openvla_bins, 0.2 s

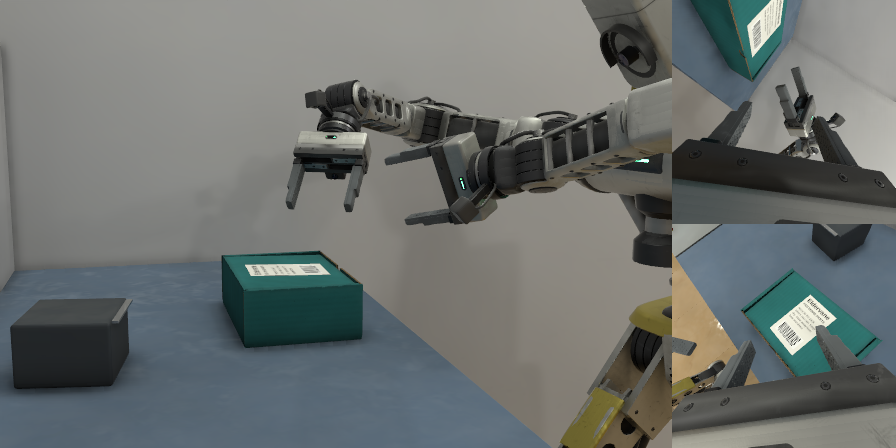R -24 -35 1219, -20 81 -56, -96 -5 27, 80. L 98 -49 1143, -76 12 64, -33 -92 -22, 80. Base. Camera 329, 0 -99 -16

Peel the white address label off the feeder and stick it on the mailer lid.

129 123 131 128 128 128 185 128 128 128 128 128 128 186 128 128 128
